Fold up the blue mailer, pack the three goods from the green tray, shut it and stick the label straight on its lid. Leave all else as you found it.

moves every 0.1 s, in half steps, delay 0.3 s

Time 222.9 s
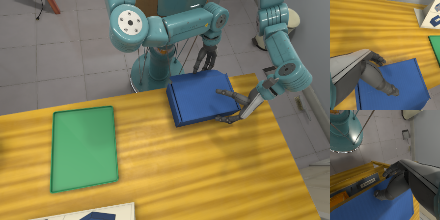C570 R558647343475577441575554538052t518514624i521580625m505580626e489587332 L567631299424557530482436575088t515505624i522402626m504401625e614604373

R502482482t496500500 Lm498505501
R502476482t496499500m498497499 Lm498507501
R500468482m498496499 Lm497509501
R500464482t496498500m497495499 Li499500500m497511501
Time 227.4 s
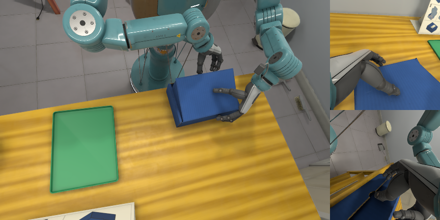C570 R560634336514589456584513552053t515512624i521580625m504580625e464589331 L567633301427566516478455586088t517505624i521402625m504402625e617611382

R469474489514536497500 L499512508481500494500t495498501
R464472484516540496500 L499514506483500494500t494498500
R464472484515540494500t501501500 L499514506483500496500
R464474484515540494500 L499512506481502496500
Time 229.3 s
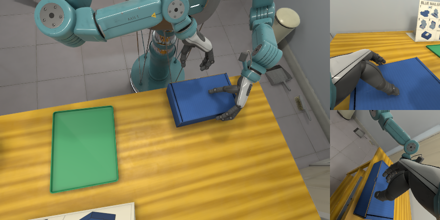C570 R543622334500597474600499498053t515513624i521580625m504580625e449589335 L567637302432573494475485596087t516504625i521402625m504402625e619619395

R467494471506502481500t500505500i500495500m500495500 L502492500
R434490443512504465500t500511500i500489500m500490500 L506478499e513490493
R414488429515510452500t500505500i500497500m500499500 L506466495
R418486430513516448500t501516497i500491498m500496499 L508466497498502498500t504498500i500502500m500504500
R423488436509524449500t500502500i500496500m500496500 L514472503495512492500t506492500i500508500m500509500
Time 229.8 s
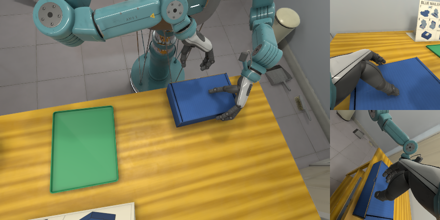C570 R541621332504597476600495498051t515514624i521579625m504579625e444589336 L567637303432573494475485596088t513505624i521402625m504402625e619619395

R427490439505530449500t500502500m500496500 L517480508492524485500t506489501i500511500m500513501
R432492443501534450500i500501500m500501500 L515486510490530481500t503488500i500511500m500512500
R436492446499538454500t501513497i500492498m500497499e457472549 L515486510490532481500t501488500i500511500m500512500
R441492454496536460500t500500501i500499500m500498500e470488543 L515488510490528485500t500490500i500511500m500512500
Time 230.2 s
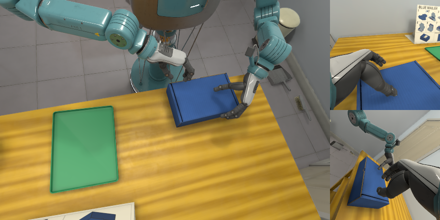C570 R525618318536591482591461485029t515527623i521569625m504572625e418584353 L569630302434575495478488597081t512502624i521405626m504406625e623616393

R449492459494534464500t500504500i500497500e480510540 L513488509493526487500t500489500i500511500m500505500
R452496461491536467500t499494502i500504501 L513488509492526485500i500505500m500505500
R445496453487544469500 L513488511492528483500t500498500i500504500
R440492450485548471500 L515486512490530481500m500501500
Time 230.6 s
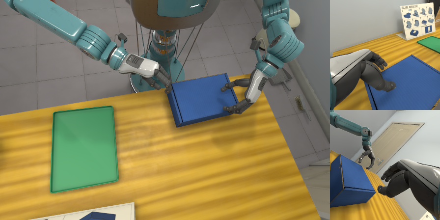C570 R512616306558575469567434465021t516531623i521565624m504569624e408579364 L573628305444583502498496600051t515487624i521420626m504422625e628611391

R440490450481550476500t500498500 L515486512490530481500t500496499i500505499m500502499
R442492448478550484500 L515486512490530481500t500499500i500501500m500501500
R440492444477546496500 L515488512490530481500t500497500i500502500
R451492453480536504500 L513486513490532483500t500500501i500498500
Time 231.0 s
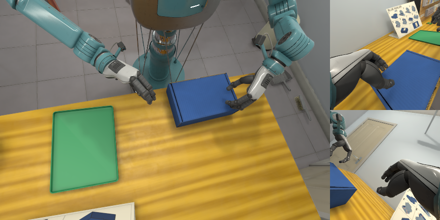C570 R501614296561558445538419456028t515526625i521569625m504569625e406582370 L576625307456590507518502598040t515482625i521426626m504426625e632607390

R473494477 L514486515492532483500
L516486514490530481500
L516488514490530481500t500500499
R502500500 L516488514490530481500
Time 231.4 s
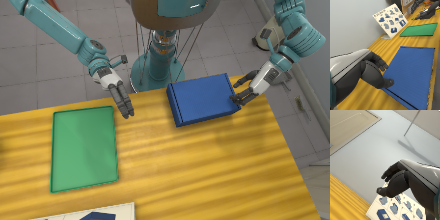C570 R488611284542545421520410460030t515525625i521569625m504569625e408587371 L580623310470595508541505591036t515479624i521429625m504427625e635603388

L514486515490530481500
L514486515490530481500
L514488515492530481500
L513490511492526485500
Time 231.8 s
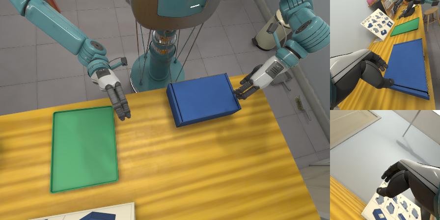C570 R487611284540544419519410461030t515525625i521569625m504569625e408587371 L584620313486599505560504580037t515479624i521427625m504427625e638599388

hold
L502498502
hold
hold
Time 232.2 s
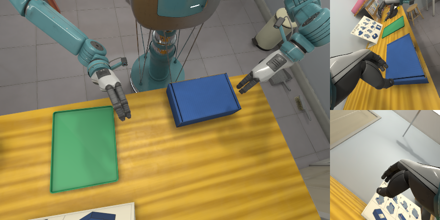C570 R487611283540544419519410461030t515525625i521569625m504569625e408587371 L587618316500600500576500565037t515479624i521427625m504427625e640595387

B501498497
B505492488
B510481474
B515470460
B519462448
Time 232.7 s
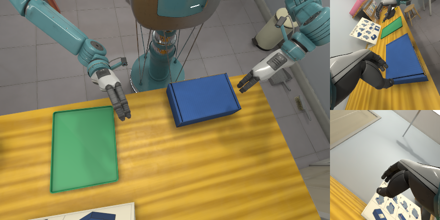C570 R487611284540544419519410461030t515525624i521569625m504569625e408587371 L587617316500600500577500564037t515479624i521427625m504427625e640595386

B521455438
B523450432
B524448429
B525448429
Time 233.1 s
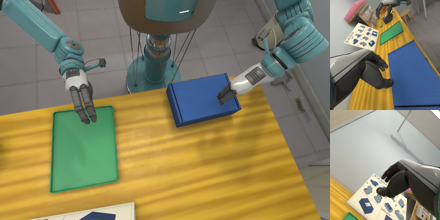C570 R460611280530544415515410459030t515525625i521569625m504569625e392587376 L563617301500600500584500555037t515479624i521427625m504427625e625595365

B524450431
B521454437
L500500502 B518461447
B515470458
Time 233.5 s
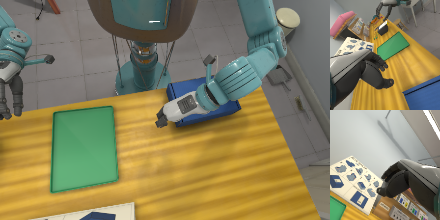C570 R410611283512544411505410456030t515525625i521569625m504569625e363587392 L515617281500600500594500535037t515479624i521427625m504427625e589595331

B511479471
B505490485
hold
hold
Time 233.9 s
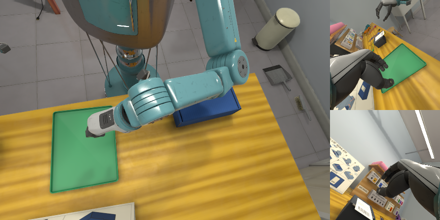C570 R371611293497544410498410456030t515525625i521569625m504569625e344587408 L474617274500600500598500519037t515479624i521427625m504427625e556595310

hold
hold
hold
hold
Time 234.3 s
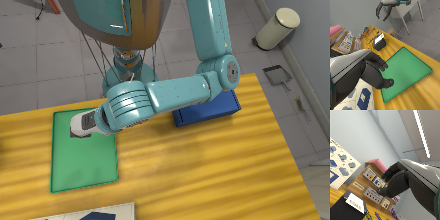C570 R366611296494544410497410456030t515525625i521569625m504569625e341587411 L469617274500600500599500517037t515479624i521427625m504427625e551595308

hold
hold
R504528498
R508556495500502500500
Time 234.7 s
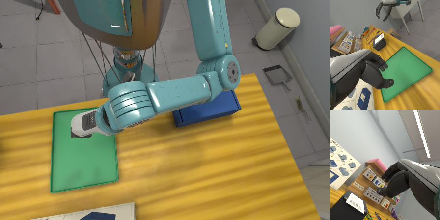C570 R366611295494544410497410456030t515525625i521569625m504569625e341587411 L469617273500600500599500517037t515479624i521427625m504427625e551595308

R510570495
R508570495500502500500
R507570493
R507568489500502500500
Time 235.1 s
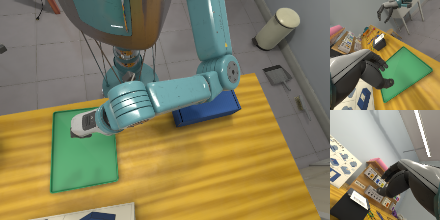C570 R367617295494544410497410456030t515525624i521569625m504569625e343591410 L469617273500600500599500517037t515479624i521427625m504427625e551595308

R503560474
R502548462
R500528466
R498510478502502500500
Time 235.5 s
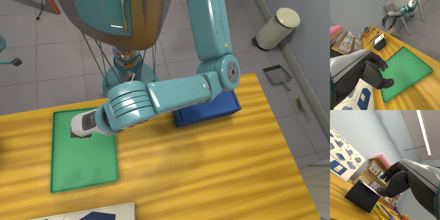C570 R368631293493543410496410457030t515525624i521569625m504569625e348601406 L469617273500600500599500517037t515479624i521427625m504427625e551595308

R497500488
hold
hold
hold
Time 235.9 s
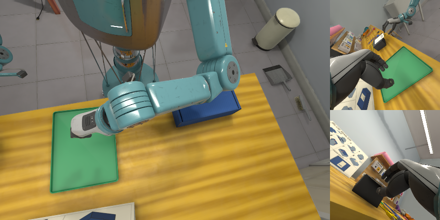C570 R368638287492544410496410456030t515525624i521569625m504569625e352606401 L469618273500600500599500517037t515479624i521427625m504427625e551595308

R495500488
R490500477
R489500471
R493500471
R495500468e505502471
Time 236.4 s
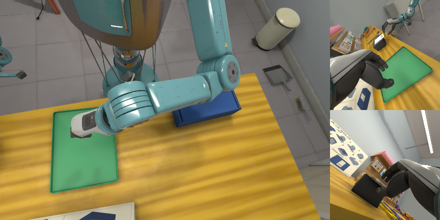C570 R368638285492544411496410456030t515525624i521569625m504569625e353607400 L469617273500600500599500517037t515479624i521427625m504427625e551595308

R497500470
R498500482
R499500494
hold
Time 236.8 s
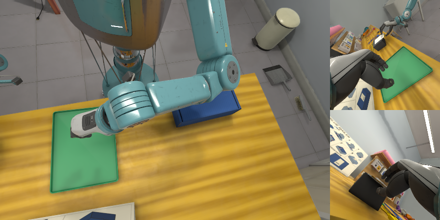C570 R366638279492544411496410456030t515525624i521569625m504569625e354607395 L469618273500600500599500517037t515479624i521427625m504427625e551595308

Rt500504500i500498500m500498500
Rt500506500i500496500m500496500
Ri500496500m500496500
Rt500505500i500496500m500496500
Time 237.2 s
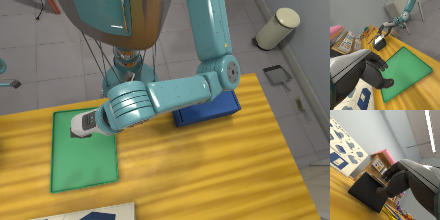C570 R366638277492544411496410456030t515525624i521569625m504569625e355608393 L469617273500600500599500517037t515479624i521427625m504427625e551595308

Rt500504500i500496500m500496500
Rt500505500i500496500m500496500
Rt500505500i500495500m500496500
Rt500505500i500495500m500496500
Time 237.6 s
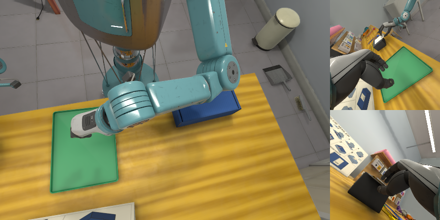C570 R366638276492544411496410456019t515531625i521565625m504565625e355608393 L469617273500600500599500517037t515479624i521427625m504427625e551595308

Rt500505500i500495500m500496500
Rt500505500i500495500m500496500
Rt500505500i500495500m500495500
Rt500504500i500495500m500495500
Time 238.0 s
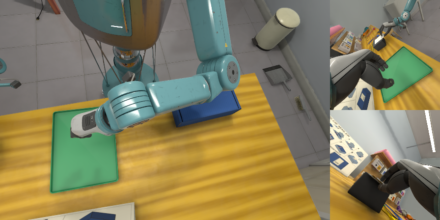C570 R366638276492544411496410456008t515536625i521559625m504560625e355608393 L469618273500600500599500517037t515479624i521427625m504427625e551595308

Rt500501499i500500499m500498500
Rt501509497i500495498m500499499
Rt502517494i499490496m500497498
Rt502521491i499486494m500494496
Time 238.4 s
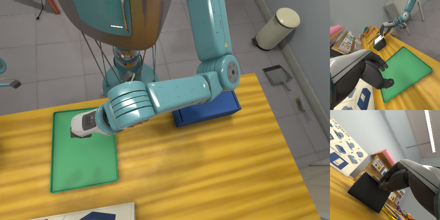C570 R366638277492544411496410456000t515540625i521555626m504555626e354608393 L469617273500600500599500517037t515479624i521427625m504427625e551595308

Rt502519492
Ri499486494
Rt502517493
hold
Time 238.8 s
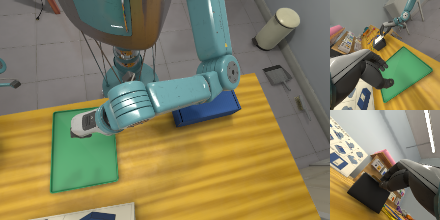C570 R366638277492544410496410457000t515543624i521555626m504555625e354608393 L469617273500600500599500517037t515479624i521427625m504427625e551595308

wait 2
R500474504
R501444506
R501428510
R501428514
R502432518
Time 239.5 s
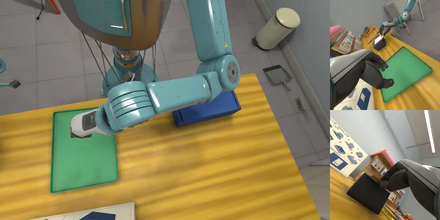C570 R366636276492544410496410456000t515544624i521554625m503555624e354607393 L469618273500600500599500517037t515479624i521427625m504427625e551595308

R503438528e473462527
R505460546e473460535
R506480558
R504496540
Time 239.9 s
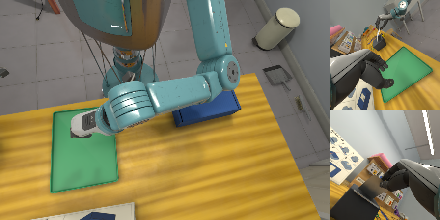C570 R366621279492544411495410456000t515544624i521554625m503555624e349601399 L469618273500600500599500517037t515479624i521427625m504427625e551595308

R501498514
hold
hold
B499501501
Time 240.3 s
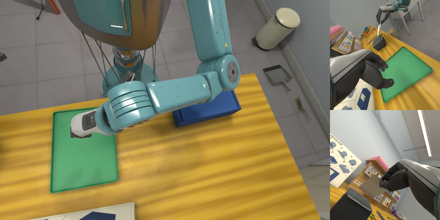C570 R367616289492544411496410456000t515544624i521554625m503555624e344594406 L469617273500600500599500517037t515479624i521427625m504427625e551595308

B497506507
B491515519
B484526533
B478536545
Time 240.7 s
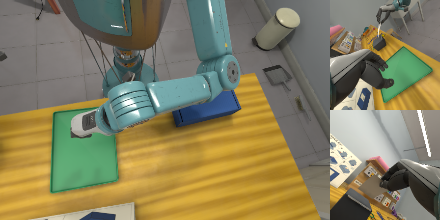C570 R367616289492544411496410456000t515544624i521554625m503555624e345594406 L469618273500600500599500517037t515479624i521427625m504427625e551595308

B473543555
B469548563
B466552567
B466553568
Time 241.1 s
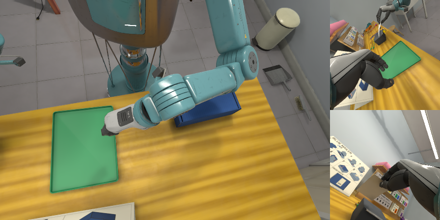C570 R389616283500544410500410456000t515544624i521554625m503555624e356594397 L492617277500600500597500526037t515479624i521427625m504427625e571595319

B467551567
Rt501515493i499486494m501493497 B469548563
B472542555
B478535545
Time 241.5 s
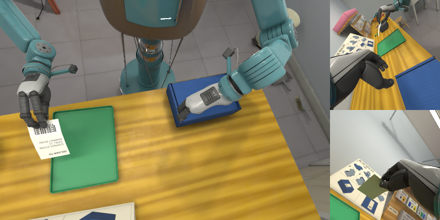C570 R440615277518544412509410457000t515544624i521554625m503555624e385594382 L542618291500600500590500545037t515479624i521427625m504427625e611595348

B484526534
B490516521
hold
hold
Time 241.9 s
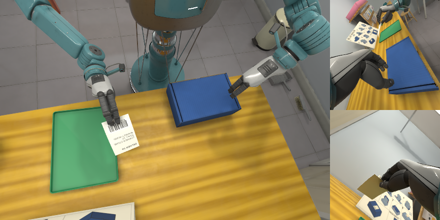C570 R484615281533544416516410459000t515543623i521553625m504554624e411594375 L582617312500600500581501559037t515479624i521427625m504427625e639595380

hold
hold
hold
hold
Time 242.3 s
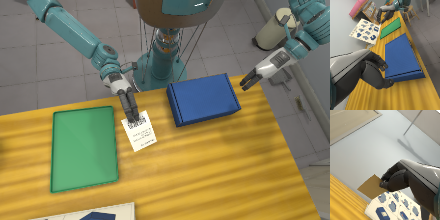C570 R493615282536544418517410459000t515543623i521553625m504554624e417594374 L589617317500600500578500562037t515479624i521427625m504427625e644595387

hold
R534502521
R571502543500502500500
R586502553500506500500
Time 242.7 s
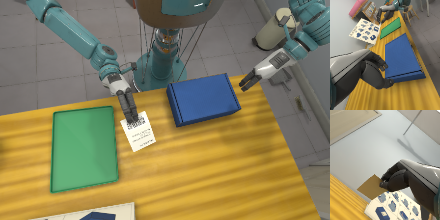C570 R492615282536544418517410459000t515543623i521553625m504554624e416594373 L589617317500600500578500562037t515479624i521427625m504427625e644595387

R586502553498508500500
R586502553498508500500
R586502551500508500500
R586502551500508500500
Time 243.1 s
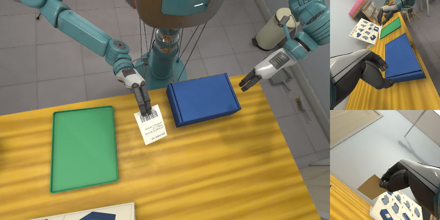C570 R504616289534544417516410459000t515543623i521553625m504554624e421601373 L589618317500600500578500562037t515479624i521427625m504427625e644595387

R586502553498508500500e579556502
R586502553498508500500
R586502551498508500500
R586504551500508500500
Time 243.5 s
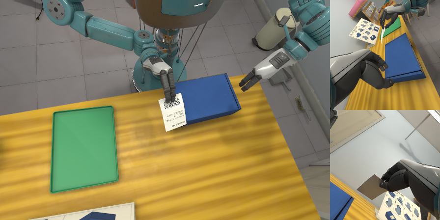C570 R522616300529544415514410459000t515543623i521553625m504554624e435614374 L589617317500600500578500562037t515479624i521427625m504427625e644595387

R586506549500508500500
R587510545
R582516538500502498500e584520513
R553518523
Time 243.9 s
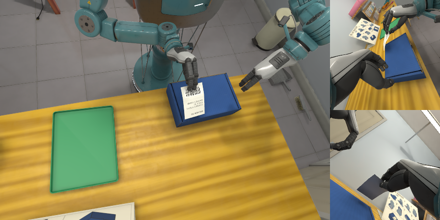C570 R540617311523543413511410459000t515543623i521553625m504554624e454625376 L589618317500600500578500562037t515479624i521427625m504427625e644595387

R519514508500500500500
R500508500
hold
hold
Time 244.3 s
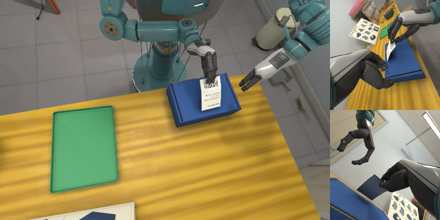C570 R556620318521542412509409459000t515543623i521553625m504554624e470630379 L589618317500600500578500562037t515479624i521427625m504427625e644595387

hold
hold
R500500500
hold
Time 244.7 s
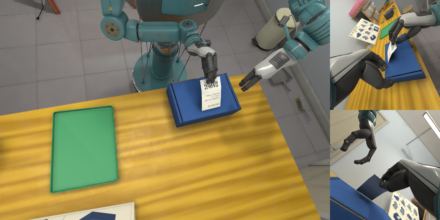C570 R556621319521542412510409459000t515543623i521553625m504554624e470630380 L589617317500600500578500562037t515479624i521427625m504427625e644595387

R498500500
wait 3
R500504496500504500500
R499506494500506500500
R498516498
